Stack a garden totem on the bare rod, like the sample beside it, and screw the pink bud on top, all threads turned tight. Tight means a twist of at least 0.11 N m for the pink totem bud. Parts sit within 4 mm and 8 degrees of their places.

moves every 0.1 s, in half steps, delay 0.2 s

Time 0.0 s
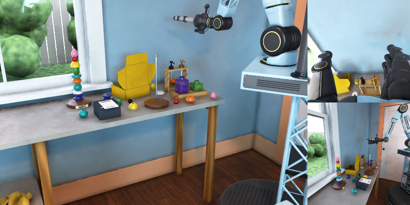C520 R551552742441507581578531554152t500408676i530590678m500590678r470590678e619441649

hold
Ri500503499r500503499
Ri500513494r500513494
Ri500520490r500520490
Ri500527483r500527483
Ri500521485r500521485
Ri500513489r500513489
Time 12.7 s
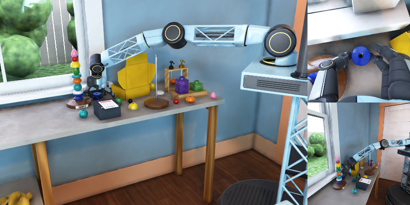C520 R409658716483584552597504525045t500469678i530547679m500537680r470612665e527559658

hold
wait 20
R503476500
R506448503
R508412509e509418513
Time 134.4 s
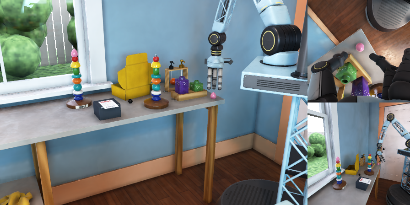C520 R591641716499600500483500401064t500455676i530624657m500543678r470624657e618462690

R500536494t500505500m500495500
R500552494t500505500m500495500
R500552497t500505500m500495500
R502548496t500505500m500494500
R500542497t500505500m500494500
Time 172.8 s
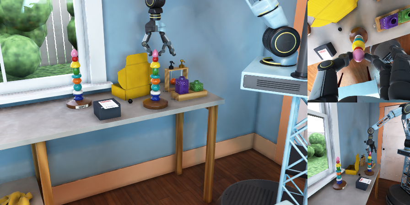C520 R501587688500600499600500490029t500472675i530595677m500524678r470599675e573455622

R504502502500548500500
R504502499500522500500
hold
R504502499500502500500
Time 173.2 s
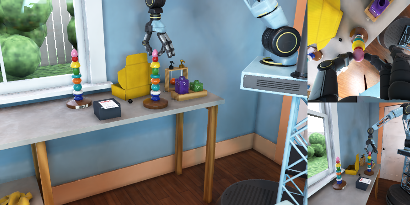C520 R502587688500600499589500455029t500472675i530595677m500524677r470599675e571457618

hold
hold
Rt500514495m500480492
Rt500505499m500493498
Rt500499500m500500501
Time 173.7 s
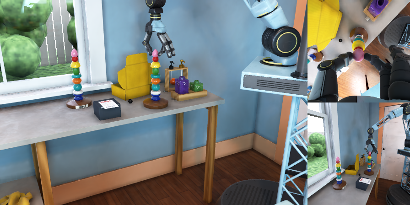C520 R502587688500600499589500455029t500471675i530595677m500524677r470599675e571457618

Rm500501500
Rm500501500
Rt500500499m500501500
Rt500498500m500503500
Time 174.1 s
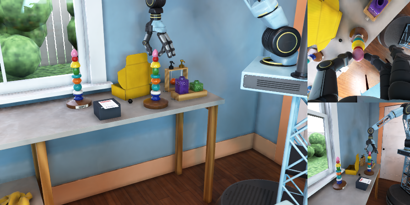C520 R502587688500600499589500455034t500469676i530595677m500526678r470599675e571457618

Rt500497500m500505500
Rt500497500m500503500
hold
Rt500499500i500504498m500501500r500503498
Rt500501500i500516491m500502500r500514491
Rt500501500i500517490r500515490
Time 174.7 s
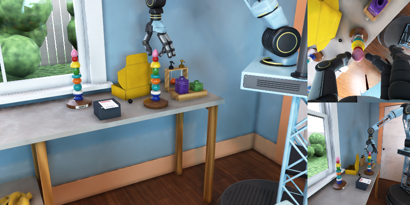C520 R502587688500600499589500455041t500466676i530596676m500529678r470600675e571457618

Ri500516490r500516489
Ri500515489r500513490
Ri500512491r500509492
R499498501500492500500i500508493r500506495
